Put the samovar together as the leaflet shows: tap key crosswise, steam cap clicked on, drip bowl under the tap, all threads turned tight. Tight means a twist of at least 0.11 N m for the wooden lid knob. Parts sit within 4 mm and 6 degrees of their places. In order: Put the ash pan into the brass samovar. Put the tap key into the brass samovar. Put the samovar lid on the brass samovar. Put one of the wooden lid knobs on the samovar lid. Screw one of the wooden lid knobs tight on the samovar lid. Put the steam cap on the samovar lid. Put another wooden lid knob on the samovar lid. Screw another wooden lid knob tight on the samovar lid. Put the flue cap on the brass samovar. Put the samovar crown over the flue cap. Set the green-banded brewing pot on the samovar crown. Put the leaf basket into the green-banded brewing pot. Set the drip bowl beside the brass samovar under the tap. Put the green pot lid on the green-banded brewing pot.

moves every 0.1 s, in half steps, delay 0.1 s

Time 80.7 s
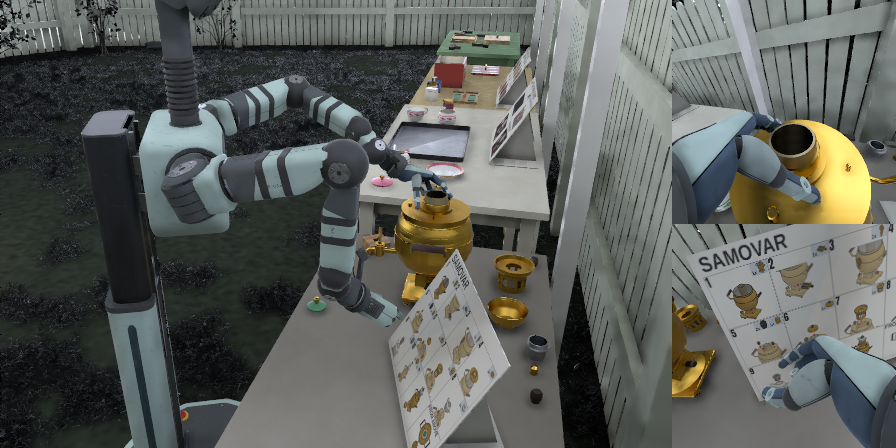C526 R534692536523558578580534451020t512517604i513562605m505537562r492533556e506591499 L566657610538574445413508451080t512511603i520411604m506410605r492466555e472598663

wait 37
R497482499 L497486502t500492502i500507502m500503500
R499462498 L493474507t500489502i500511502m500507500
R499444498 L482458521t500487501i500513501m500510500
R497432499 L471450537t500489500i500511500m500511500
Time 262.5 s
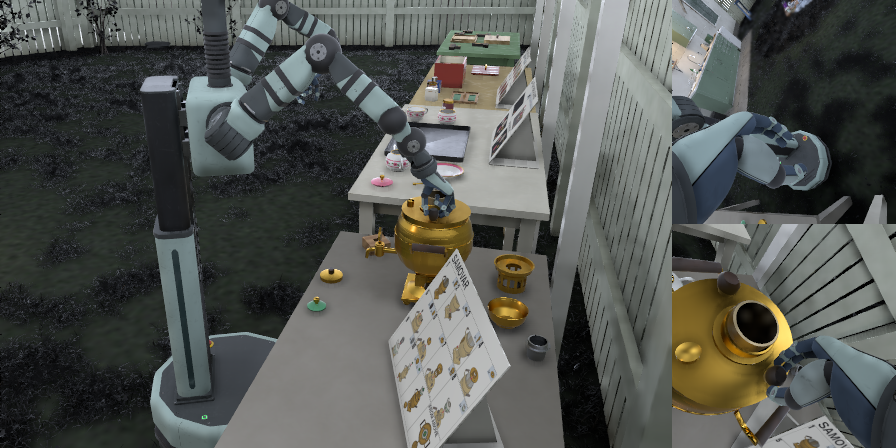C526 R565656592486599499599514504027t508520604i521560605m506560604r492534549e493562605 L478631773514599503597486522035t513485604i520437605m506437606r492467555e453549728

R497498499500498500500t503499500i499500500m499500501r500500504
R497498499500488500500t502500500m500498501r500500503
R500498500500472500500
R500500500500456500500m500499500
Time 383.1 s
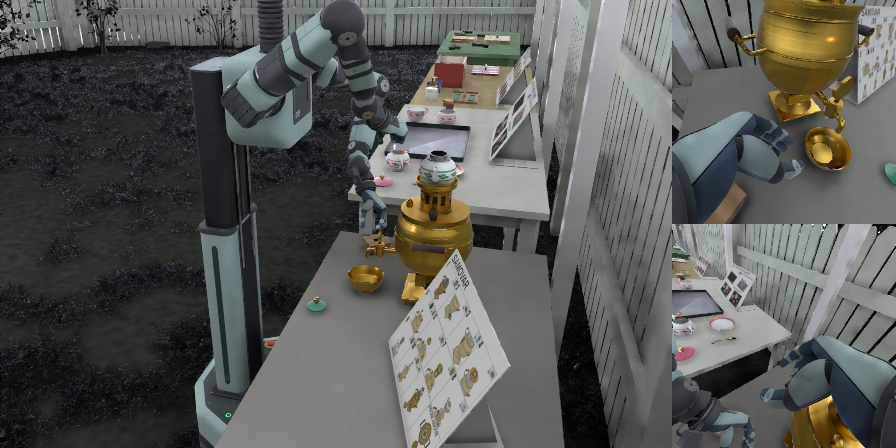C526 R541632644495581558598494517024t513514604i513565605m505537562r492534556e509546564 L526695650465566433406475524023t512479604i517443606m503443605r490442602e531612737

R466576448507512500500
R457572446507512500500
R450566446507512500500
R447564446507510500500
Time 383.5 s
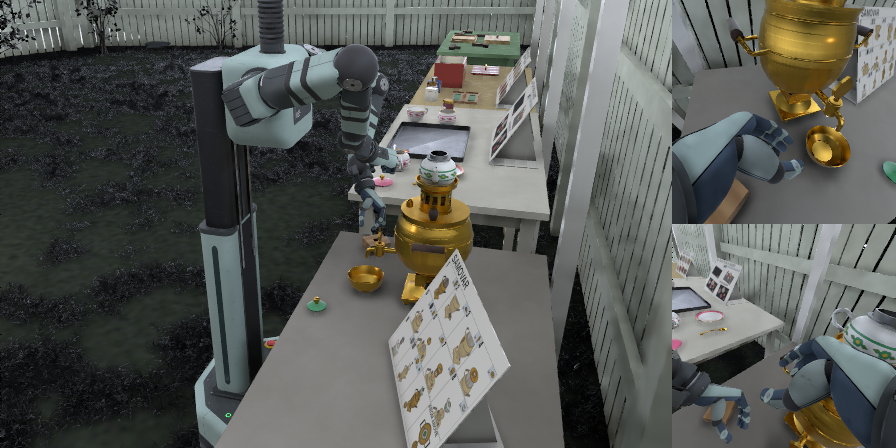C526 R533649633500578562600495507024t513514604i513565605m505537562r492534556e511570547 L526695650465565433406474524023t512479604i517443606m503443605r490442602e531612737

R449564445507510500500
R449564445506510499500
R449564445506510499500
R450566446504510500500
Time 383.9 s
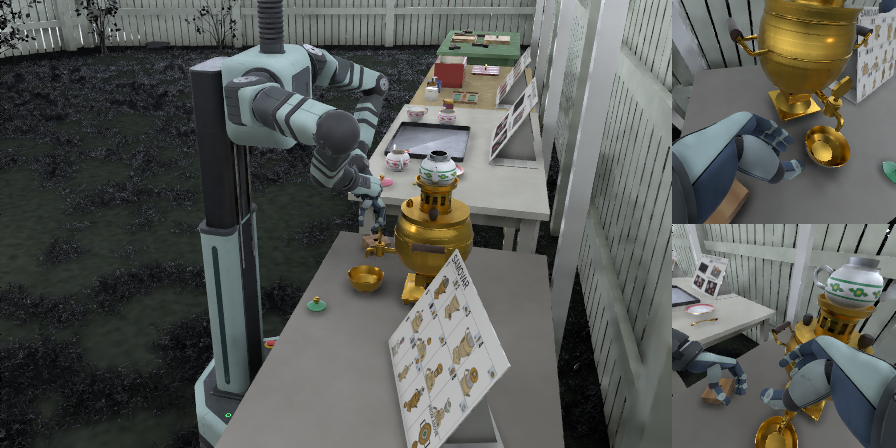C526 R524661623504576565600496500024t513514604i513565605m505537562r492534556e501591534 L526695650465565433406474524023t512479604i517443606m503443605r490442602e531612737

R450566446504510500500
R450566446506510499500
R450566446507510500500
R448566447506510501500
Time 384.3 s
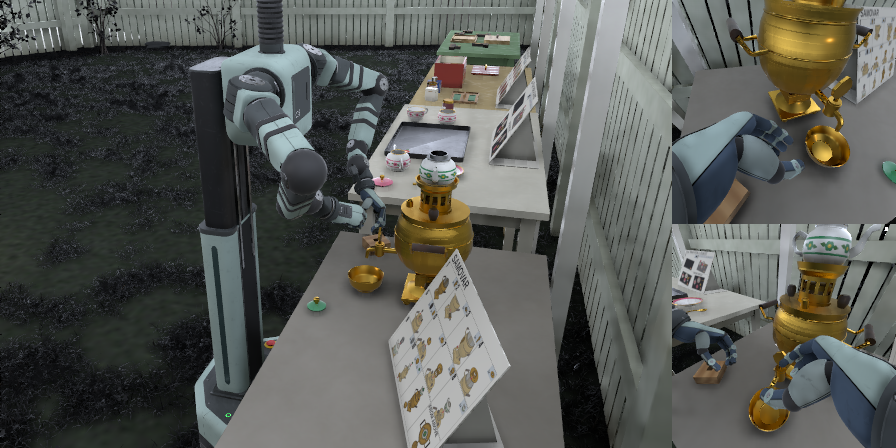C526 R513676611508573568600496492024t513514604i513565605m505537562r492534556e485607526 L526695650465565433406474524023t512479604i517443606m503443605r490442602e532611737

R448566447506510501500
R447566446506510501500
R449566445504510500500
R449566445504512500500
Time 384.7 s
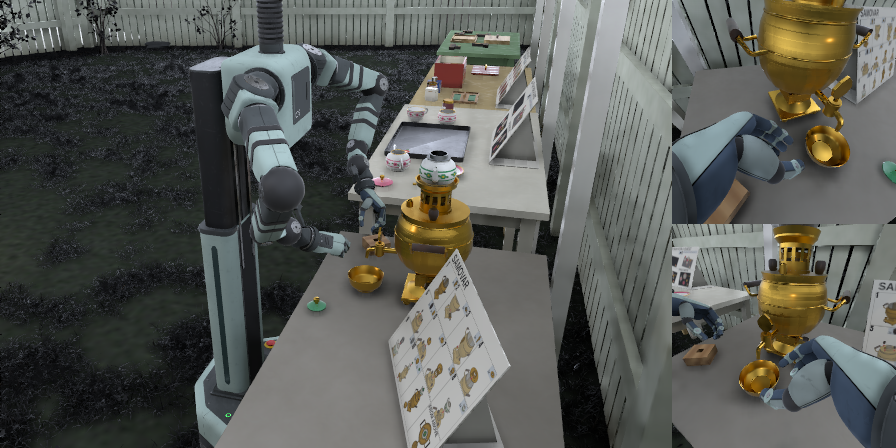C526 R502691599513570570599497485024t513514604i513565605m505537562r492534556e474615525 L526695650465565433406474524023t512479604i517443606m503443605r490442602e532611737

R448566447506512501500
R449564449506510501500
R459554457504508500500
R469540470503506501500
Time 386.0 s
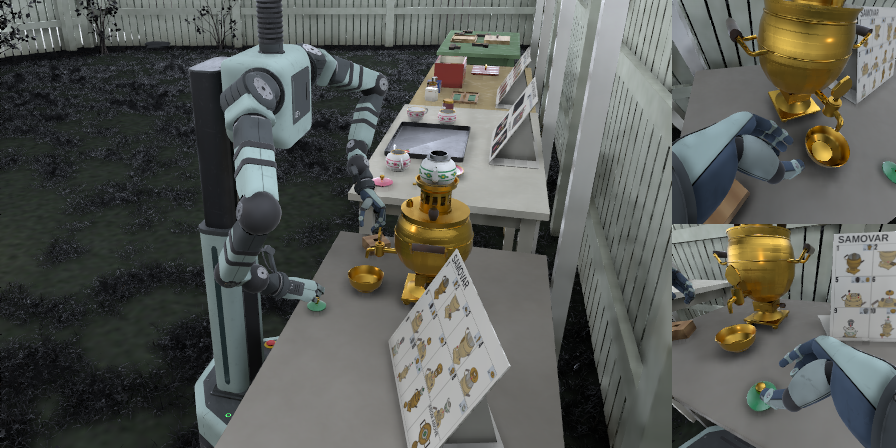C526 R487712584520566572597499474024t513514604i513565605m505537562r492534556e463629530 L526695650465565433406474524023t512479604i517443606m503443605r490442602e532611737

R507534526
R505530523498500501500
R502524518
R500518512
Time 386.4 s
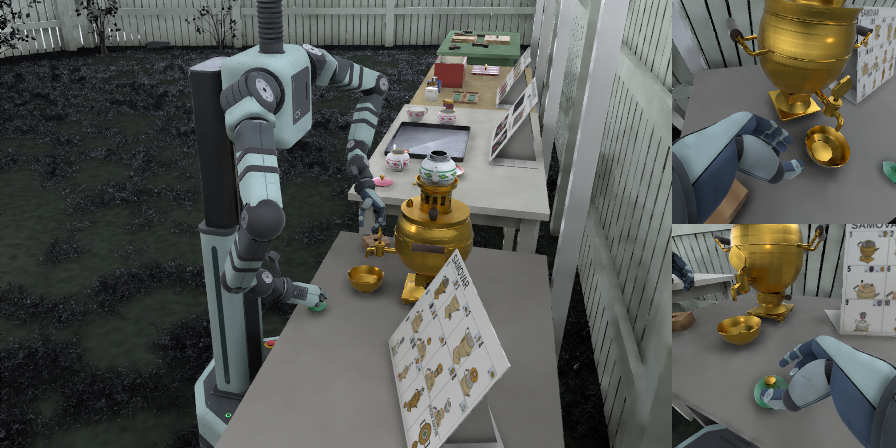C526 R489720590519568571597499474024t513514604i513565605m505537562r492534556e464636536 L526695650465565433406474524023t512479604i517443606m503443605r490442602e532611737

R500514507
R500510504
R500506504
hold
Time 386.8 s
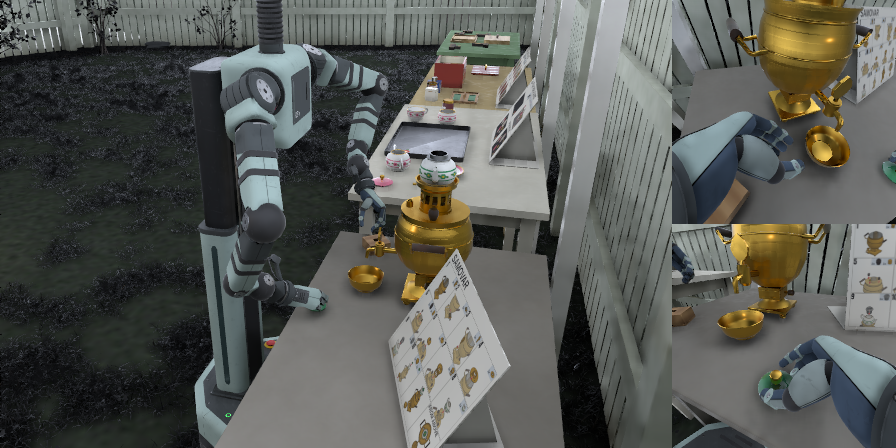C526 R490723591519568571597499474024t513514604i513565605m505537562r492534556e464639539 L526695650465565433406474524023t512479604i517443606m503443605r490442602e532611737

hold
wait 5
R498500501t500504500i500497500
Rt500507500i500493500
Rt500510500i500490500
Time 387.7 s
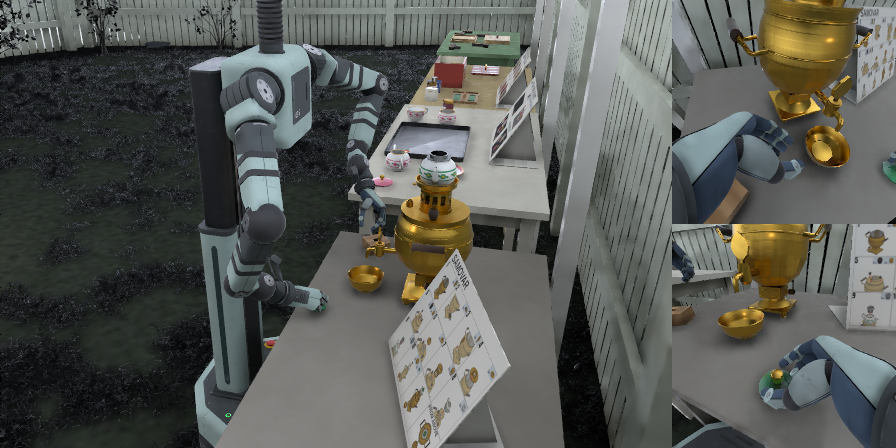C526 R490724592519568571597499474021t513516604i513563605m505537562r492534556e464639539 L526695650465565433406474524023t512479604i517443606m503443605r490442602e532611737

Rt499511500i500489500
Rt500502500i500498500
Rt500506498i501493498m500500499r500500499
Rt501512496i502488496m500500497r500500497
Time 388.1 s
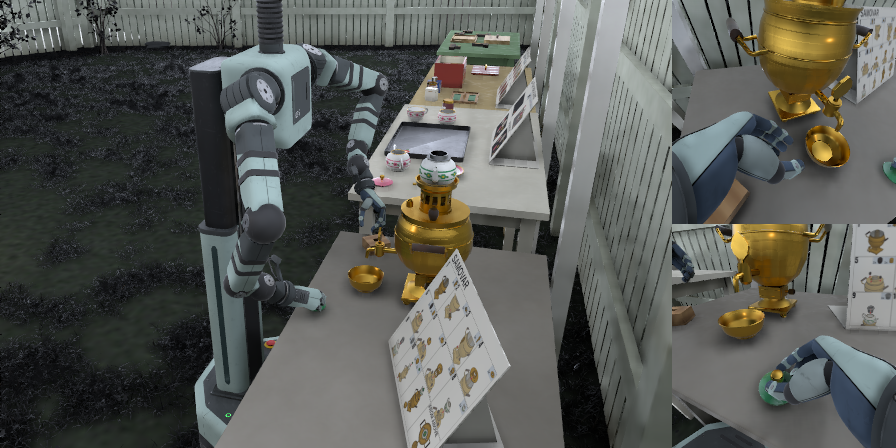C526 R490724592519568571597499474007t513525604i513553605m505537562r492534555e464639539 L526695650465565433406474524023t512479604i517443606m503443605r490442602e532611737

Rt501514496i502486496
Rm500500497
Rm500500497r500500498
R500494500r500500498
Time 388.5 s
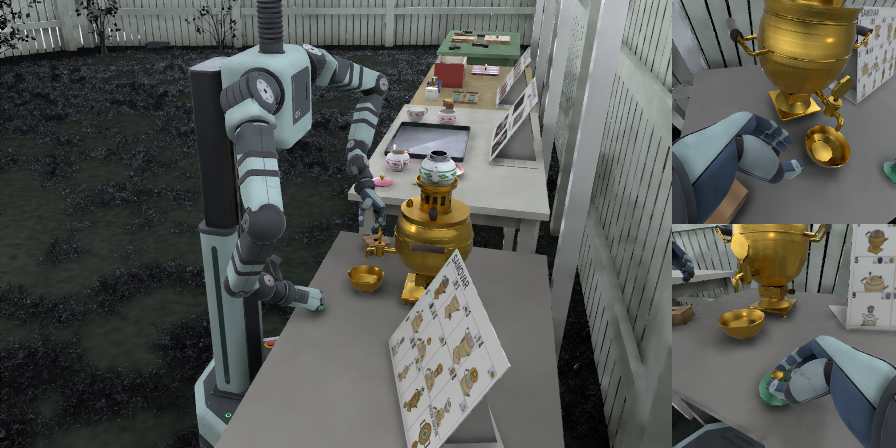C526 R490724592519568571597499474003t513528604i513551605m505537559r492534553e464639539 L526695650465565433406474524023t512479604i517443606m503443605r490442602e532611737

R500488500m500500497r500500498
R498480501r500500498
R498474501
R497474499t502512496m500500498r500501498
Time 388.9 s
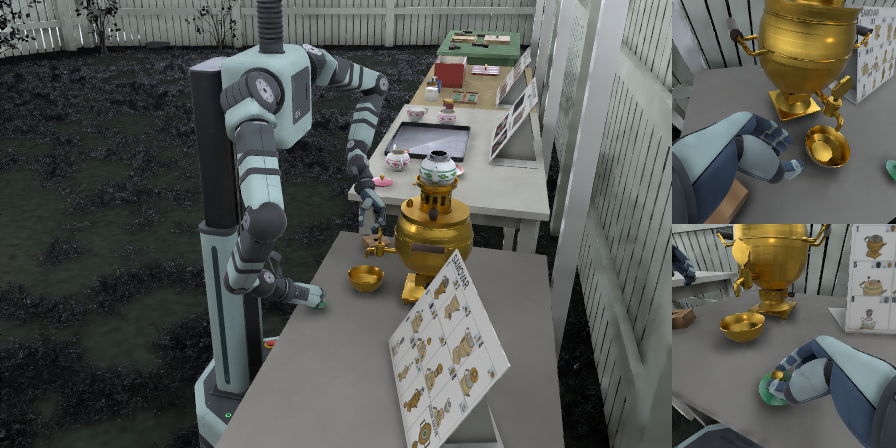C526 R490721592519568571597499474004t512527604i513551605m505537556r492534550e465638537 L526695650465565433406474524023t512479604i517443606m503443605r490442602e532611737

R500476500
R500484500
Rm500501498r500501498
R498498501
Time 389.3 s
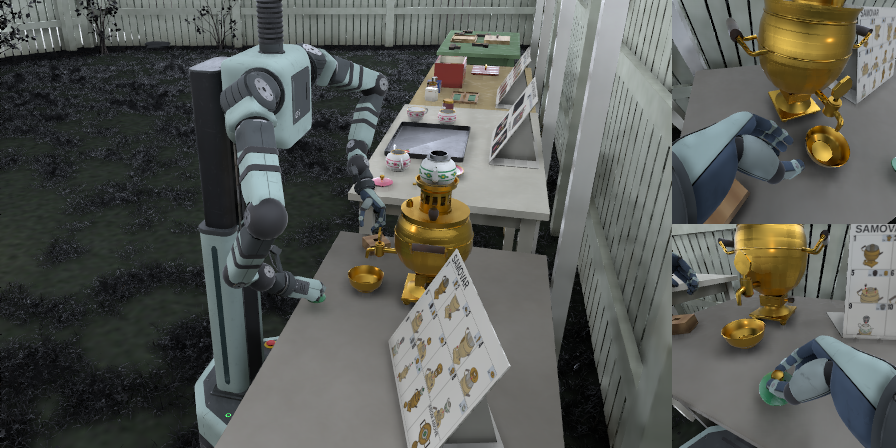C526 R490717592519568571597499474004t513528604i513551605m506537554r492535548e466634535 L526695650465565433406474524023t512479604i517443606m503443605r490442602e532611737

hold
hold
hold
R507478496500498500500e500480481
R517454489
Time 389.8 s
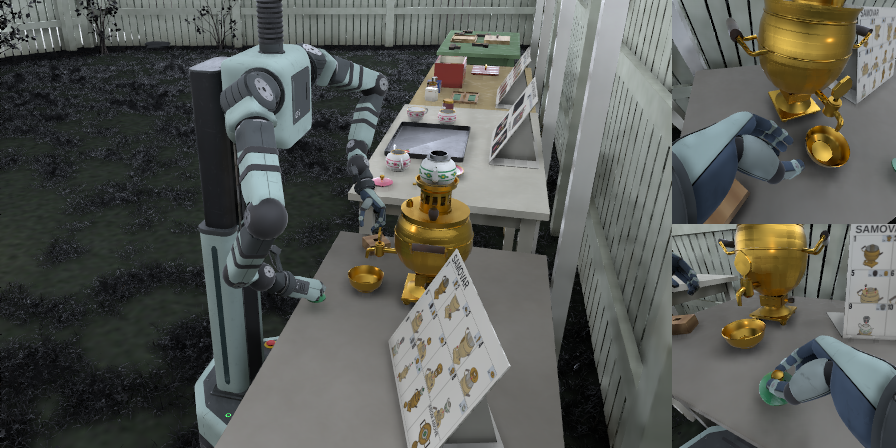C526 R490716592519568571597499475004t513528604i513551605m506538552r492536547e466634535 L526695650465565433406474524023t512479604i517443606m503443605r490442602e532611737

R527430483500498500500 L498498501
R532416480500496500500
R534408479500494500500
R534408479502494499500
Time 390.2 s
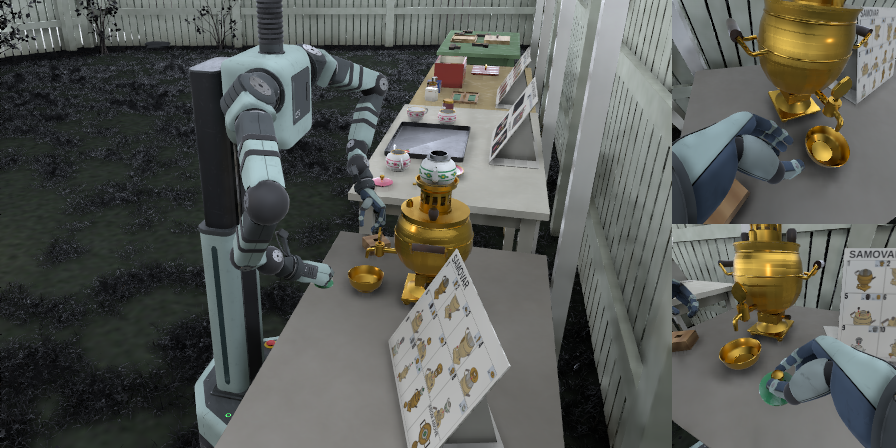C526 R496701588517568571597499477004t513528604i513551605m506538552r492536547e468621526 L526695650465565433406474524023t512479604i517443606m503443605r490442602e531611737

R535408481502496499500
R533410482500496500500e466400467
R529420482500496500500e443416477
R524434485e418436482
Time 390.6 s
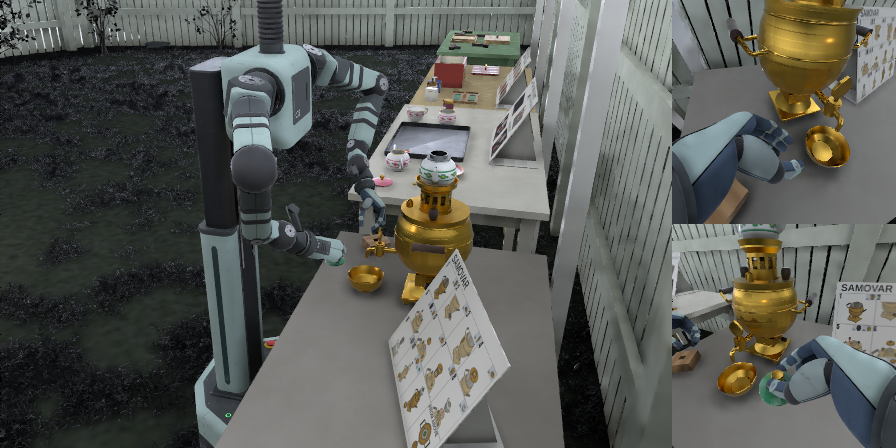C526 R504679583515568572598500480004t513528604i513551605m506538552r492536547e460596516 L526695650465565433406474524023t512479604i517443606m503443605r490442602e531611737

R522442486500496500500e394460493
R519448486499496498500e360494509
R516456495501496497500e360530525
R512462497e402536528
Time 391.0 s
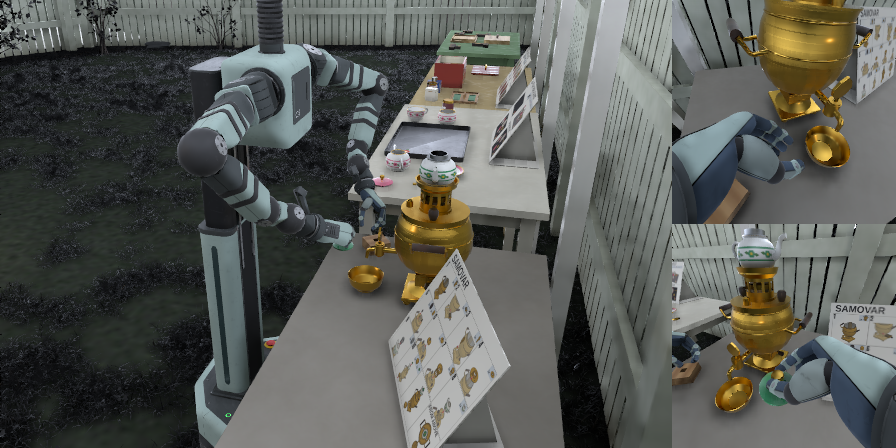C526 R508669581515568572598499481004t513528604i513551605m506538552r492536547e440591516 L526695650465565433406474524023t512479604i517443606m503443605r490442602e531611737

R513466494e444524520 L498500501
R514466492499498503500e468510513
R518454491501496502500
R527428486500496500500
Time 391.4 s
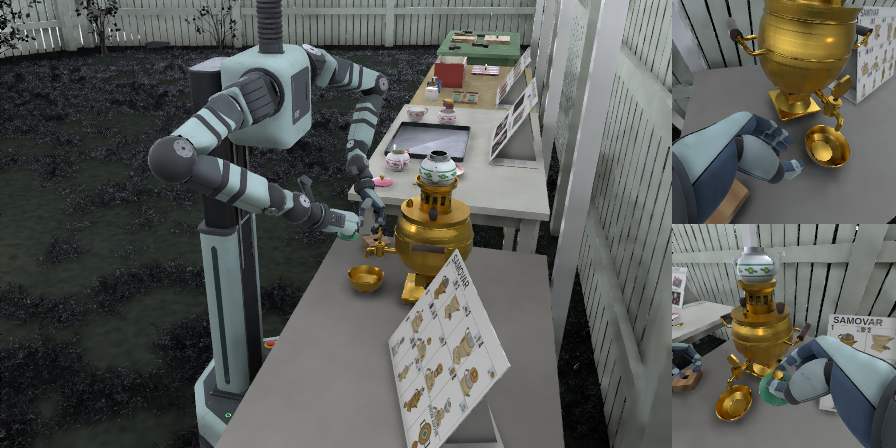C526 R512660579513567573599499483004t513528604i513551605m506538552r492536547e424597521 L526695650465565433406474524023t512479604i517443606m503443605r490442602e532611737

R529414482500496500500
R531408481500496500500
R535408481500494500500
R535408481
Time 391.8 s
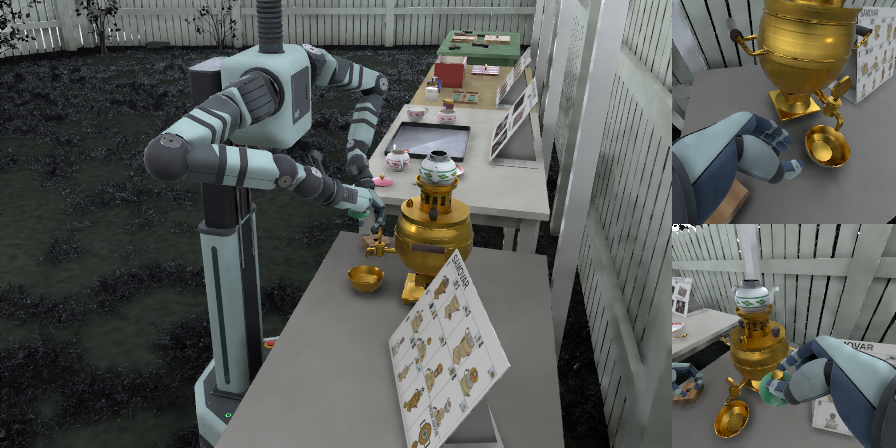C526 R518643575511567573599499485004t513528604i513551605m506538552r492536547e422596522 L526695650465565433406475524023t512479604i517443606m503443605r490442602e532611737

R535410481500496500500
R535410481500496500500
R536408482500494500500
R536408482
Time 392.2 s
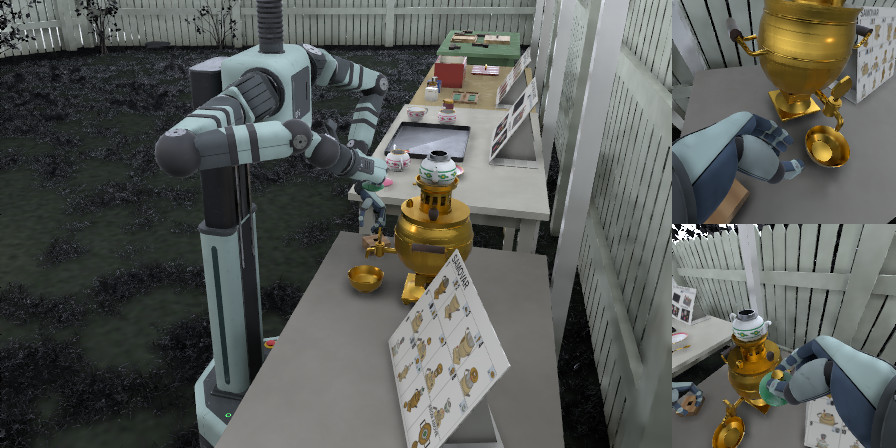C526 R526623570509567574599499488004t513528604i513551605m506538552r492536547e429593519 L526695650465565433406474524023t512479604i517443606m503443605r490442602e532611737

R542414492500496500500
R552424512500492500500
R561448537500490500500
R564480561500490500500
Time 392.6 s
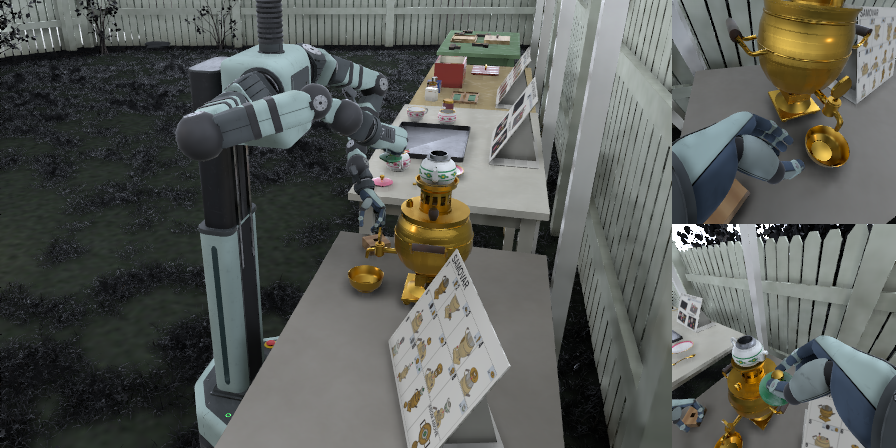C526 R536605570505566574600499493004t513528604i513551605m506538552r492536547e440583516 L526695650465566433406474524023t512479604i517443606m503443605r490442602e532611737

R563506574502492499500
R559518579502492499500
R556522578502492499500
R556524578502492499500
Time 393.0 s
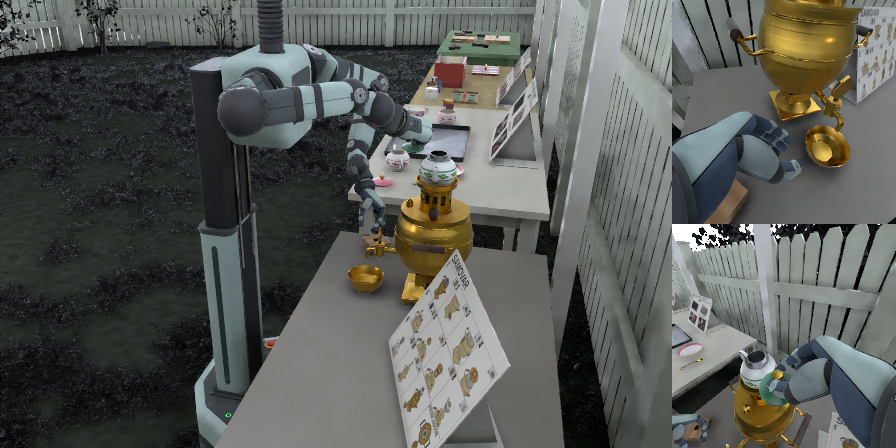C526 R550607586500566575600500501004t513528604i513551605m506538552r492536547e460572517 L526695650465565433406474524023t512479604i517443606m503443605r490442602e532611737

R557522580502492499500
R557522580502492499500
R552520572502492499500
R539516556502494499500
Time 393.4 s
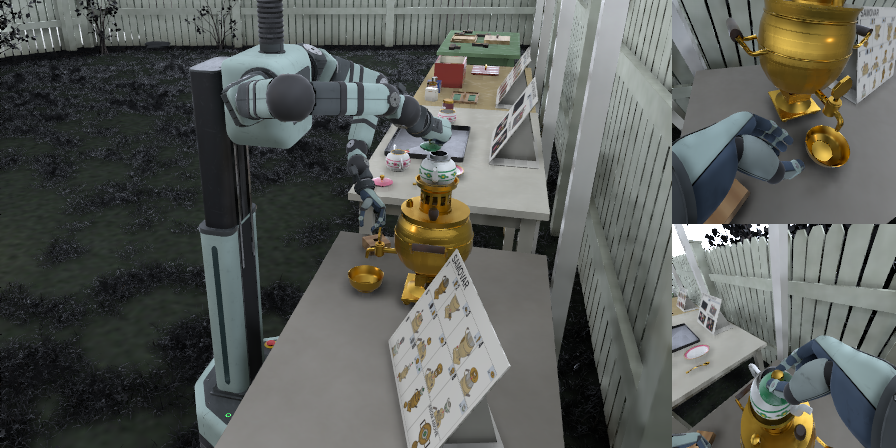C526 R563612603495566575600500507004t513528604i513551605m506538552r492536547e481567524 L526695650465565433406474524023t512479604i517443606m503443605r490442602e531611737

R522508536
R507502515
L497498499499500498500
L497498499
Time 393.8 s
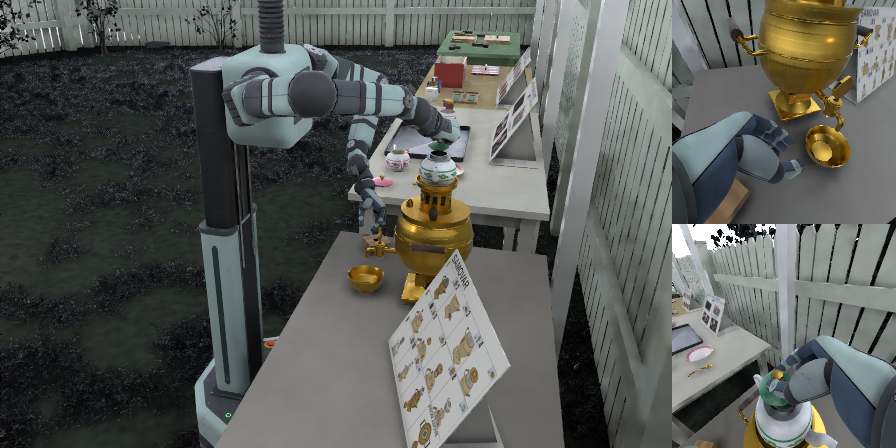C526 R568613609494565576600499509004t513528604i513551605m506538552r492536547e491567529 L526695650465565433406475524023t512479604i517443606m503443605r490442602e531611737

hold
hold
R500504496497502499500
R502508492
R501510494499502498500e504514500
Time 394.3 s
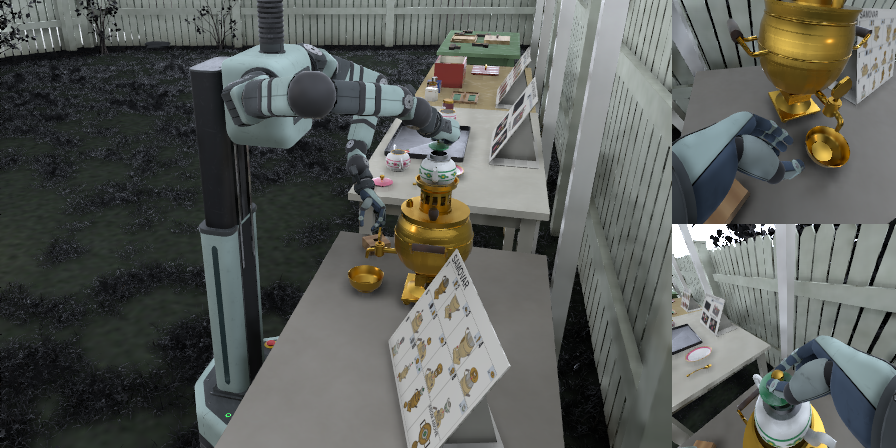C526 R568614609494566575600499508004t513528604i513551605m506538552r492536547e491567529 L526695650465565433406475524023t512479604i517443606m503443605r490442602e531612737

R501512497
R499512498
R497510499
R496508500
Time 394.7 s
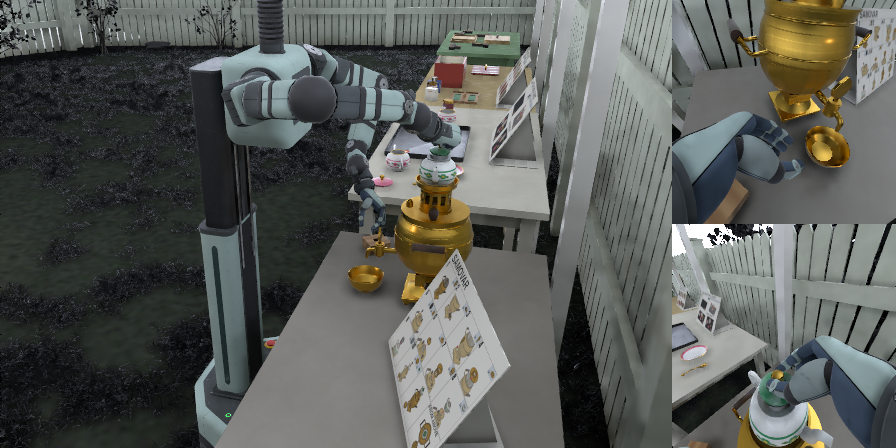C526 R569617608495566575600499507004t513528604i513551605m506538552r492536547e491570528 L526695650465565433406475524023t512479604i517443606m503443605r490442602e531612738

R496506500
R497504499
Rt500511497r500501500
hold
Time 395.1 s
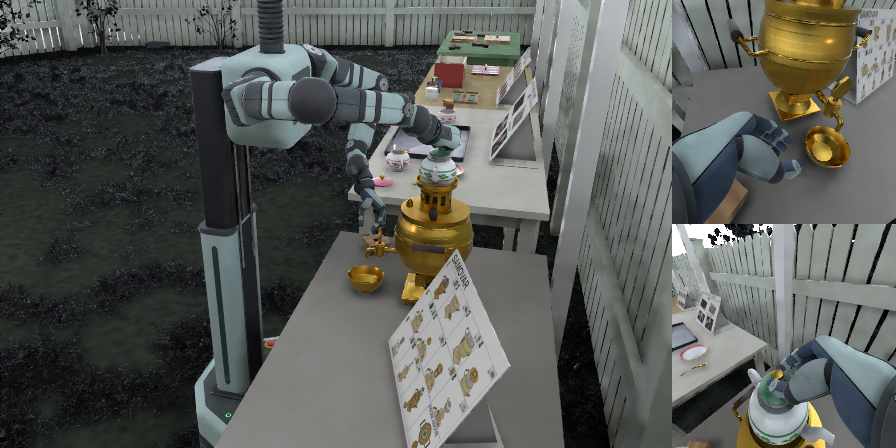C526 R569618608496566575600498508004t513528604i513551605m506538552r492536547e491570528 L526695650465565433406475524023t512479604i517443606m503443605r490442602e531612738

hold
Rt500506498i501494498
Rt500500499i500500501r500499500
Rt500499500i500501500
hold
Rt500499500i500501499
Rt500499500
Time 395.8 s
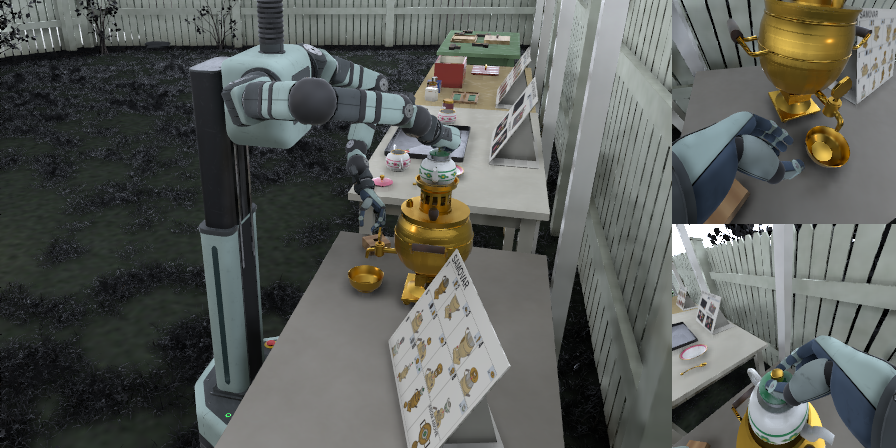C526 R569618608495566575600499508007t513526604i513553605m506538552r492536547e491570528 L526695650465565433406475524023t512479604i517443606m503443605r490442602e531612737

Rt500495500i500505500
Rt500493500i500508500m500499504r500499504
Rt499494500m500500505r500498505
Ri499504500m500500506r500498505
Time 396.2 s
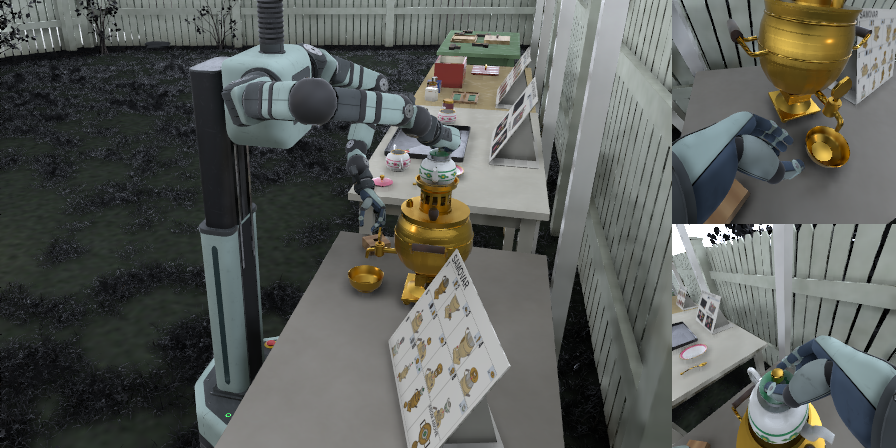C526 R569618608495566575600499508013t513522604i513557605m506538553r492535548e491570528 L526695650465565433406475524023t512479604i517443606m503443605r490442602e531612738

Rm500500505r500500505
Rm500499504
Rm500499503
Rr500500501
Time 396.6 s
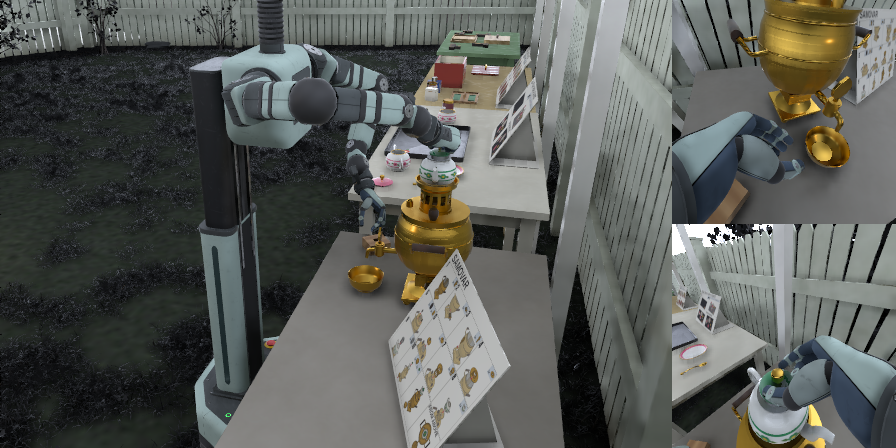C526 R569618608495566575600499508018t513518604i512561605m506537560r492534554e491570528 L526695650465565433406475524023t512479604i517443606m503443605r490442602e531612738

hold
hold
R497488499
R497476492
R500460477
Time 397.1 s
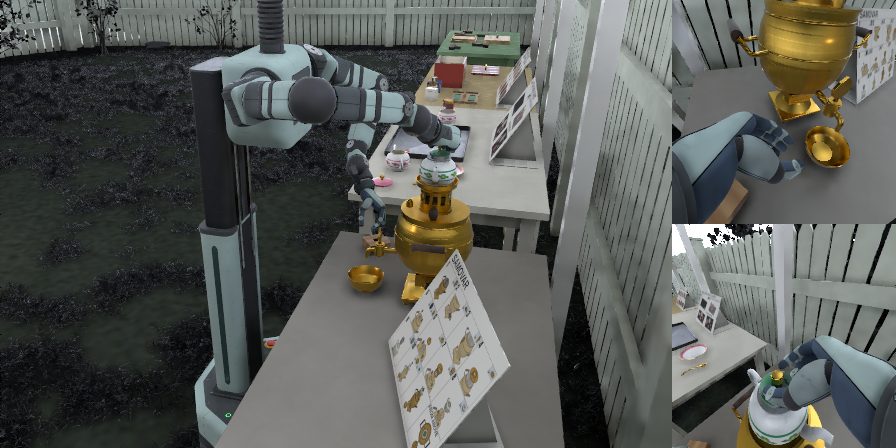C526 R569617608495566575600499508018t513518604i512561605m506536562r492534555e491570528 L526695650465565433406475524023t512479604i517443606m503443605r490442602e531612738

R498448463
R486436466
R471432476
R447452483
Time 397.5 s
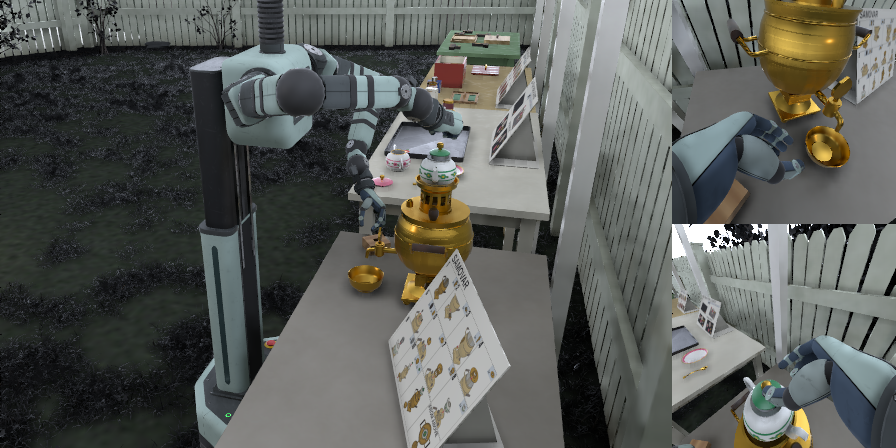C526 R567605601496566575600498507018t513518604i512561605m506536562r492534555e486566526 L526695650465565433406475524023t512479604i517443606m503443605r490442602e531612738

R429478485498500501500
R433494487
R449498489
R471500495
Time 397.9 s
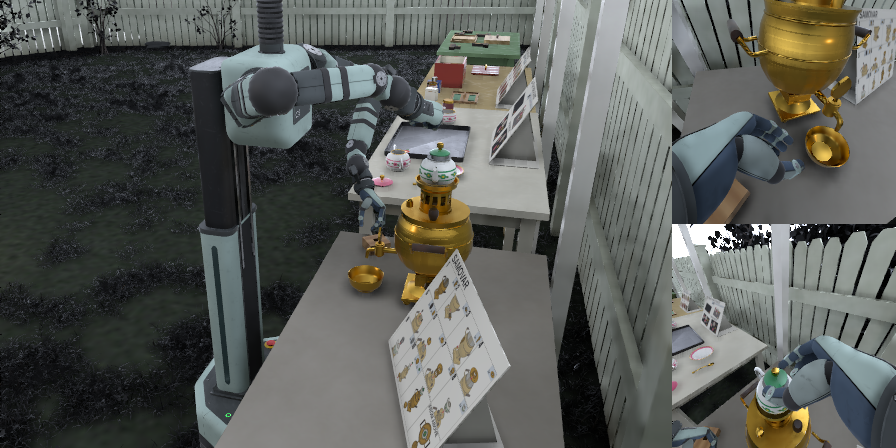C526 R553601598496566575600499507018t513518604i512561605m506536562r492534555e472565521 L526695650465565433406475524023t512479604i517443606m503443605r490442602e531612738

hold
hold
hold
hold
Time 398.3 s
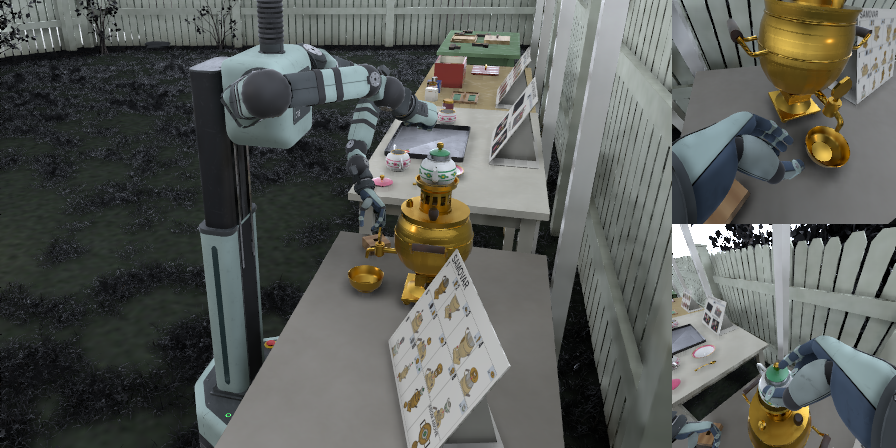C526 R552601598495566575600499507018t513518604i512561605m506536562r492534555e471565521 L526695650465565433406475524023t512479604i517443606m503443605r490442602e531612737

hold
R496498500
hold
hold
hold
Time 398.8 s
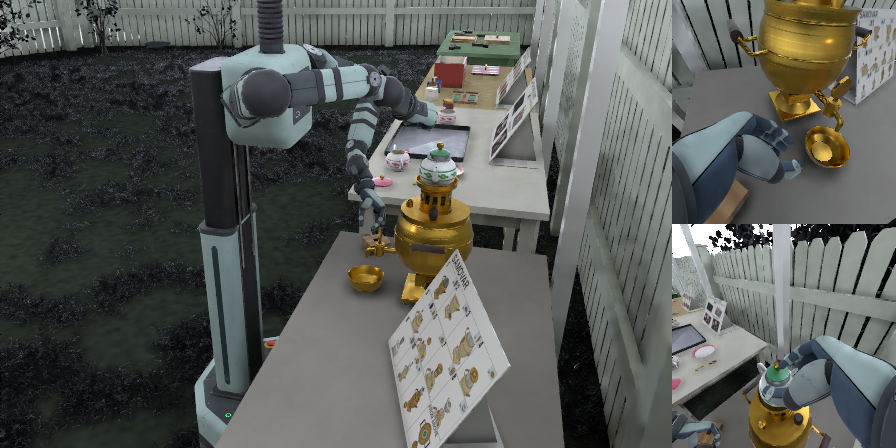C526 R552601598495566575600499507018t513518604i512561605m506536562r492534555e471565521 L526695650465565433406475524023t512479604i517443606m503443605r490442602e531612737

hold
hold
hold
hold
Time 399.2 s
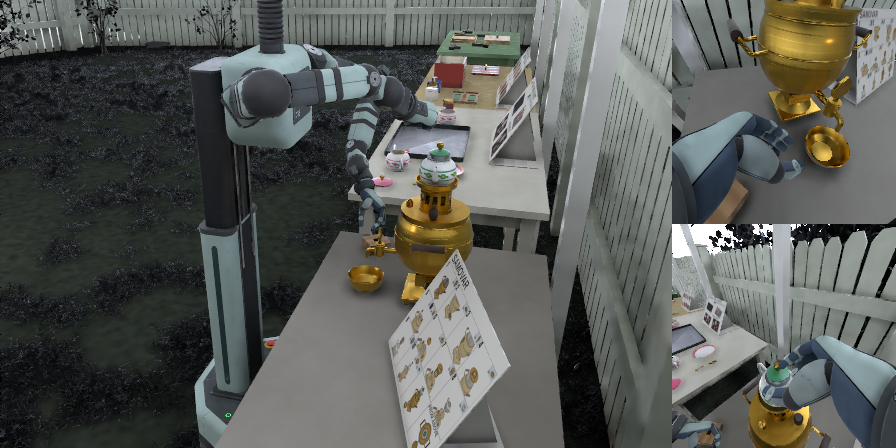C526 R552601598495566575600499507018t513518604i512561605m506536562r492534555e471565521 L526695650465565433406475524023t512479604i517443606m503443605r490442602e531612737

hold
hold
hold
hold
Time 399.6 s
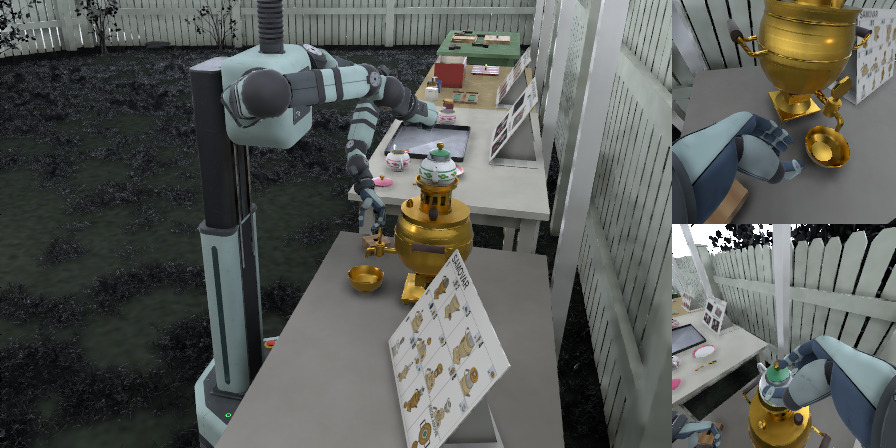C526 R552601598495566575600499507018t513518604i512561605m506536562r492534555e471565521 L526695650465565433406475524023t512479604i517443606m503443605r490442602e531612737

done
